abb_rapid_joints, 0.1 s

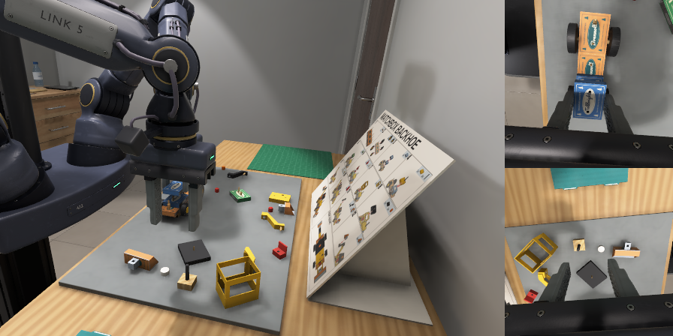R joints 24 33 36 89 -41 72 -66, 501 -247 130, -1 0 -100, -100 0 1, 51. L joints -20 44 23 100 -38 58 -26, 400 -31 80, 0 0 -100, 100 0 0, 40. Torso joints 463. Base. Camera 686 -622 369, -17 92 -35, 98 21 7
T_ROB_R: MoveAbsJ [23.7,33.4,35.6,89.0,-41.0,71.5,-65.9], vmax, fine, tool0;
T_ROB_R: g_MoveTo 50.7;
T_ROB_L: MoveAbsJ [-19.5,44.3,23.0,99.9,-37.9,58.0,-25.9], vmax, fine, tool0;
T_ROB_L: g_MoveTo 39.5;
Set_torso [463.3];
Set_base [0.0,0.0,0.0];

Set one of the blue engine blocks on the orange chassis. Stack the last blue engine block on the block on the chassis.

T_ROB_L: MoveAbsJ [-19.6,44.8,22.7,100.2,-38.2,57.3,-25.6], vmax, fine, tool0;
T_ROB_L: g_MoveTo 37.7;
